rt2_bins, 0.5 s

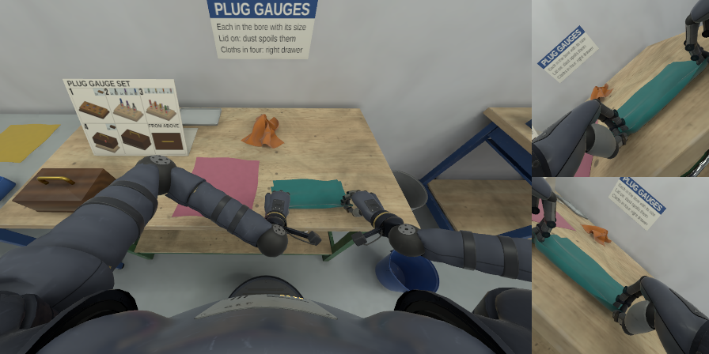R 404 -284 923, 34 7 -94, 92 17 35, 0, tips 16 43 122, 23 57 125, 5 57 124, -10 43 56, -22 42 51. L 403 -56 925, 33 -5 -94, -93 16 -34, 0, tips 16 -43 122, 23 -56 125, 4 -55 124, -10 -43 56, -22 -42 51. Base. Head 0 54. Camera 123 0 1492, 58 0 -81, 0 -100 0

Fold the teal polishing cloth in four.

0 124 128 132 128 128 128 198 126 105 135 130 141 132 128 140 133 128 127 133 128 127 133 124 128 131 128 128 128 195 126 152 135 130 113 131 129 115 131 128 129 133 128 129 134 128 128 128 128 128
